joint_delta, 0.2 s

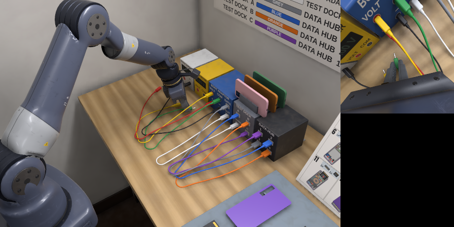R joints -3 57 71 -19 43 61, 641 -16 24, 20 -22 -96, -71 -71 1, 10. Torso joints 488. Camera -18 -600 771, 53 54 -66, 65 -75 -9

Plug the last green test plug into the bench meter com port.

R504490495526493398490
